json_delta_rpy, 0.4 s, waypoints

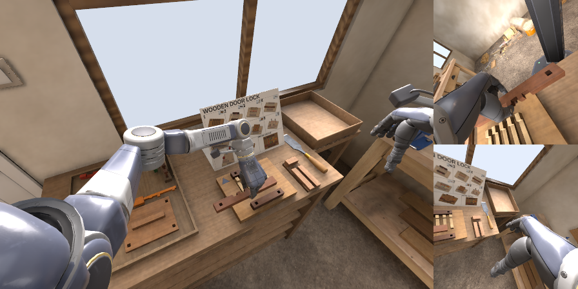R 530 -240 409, 0 0 -100, 100 0 0, 96, tips 15 -12 123, 21 106 124, 4 106 125, -13 107 122, -28 104 102. L 493 40 115, 0 -4 -100, 69 72 -3, 16, tips 15 -25 124, 15 -67 125, 6 -45 62, -10 -43 56, -22 -42 51. Base. Head 20 45. Camera 111 26 729, 66 24 -71, 34 -94 0

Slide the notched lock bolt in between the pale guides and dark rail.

{"right": {"position": {"x": 0.5, "y": 0.0, "z": -0.2}, "thumb": {"thumb_x": -0.1, "thumb_y": 0.0, "thumb_z": 0.0}}, "left": {"position": {"x": 1.0, "y": 1.5, "z": -15.7}, "grip": 0.01, "thumb": {"thumb_x": 1.1, "thumb_y": -14.9, "thumb_z": -3.5}, "index": {"index_x": 2.4, "index_y": 14.3, "index_z": -3.8}, "middle": {"middle_x": 0.0, "middle_y": 0.0, "middle_z": -0.1}, "ring": {"ring_x": -0.1, "ring_y": -0.3, "ring_z": -0.2}, "little": {"little_x": 0.4, "little_y": 0.0, "little_z": 0.0}}}
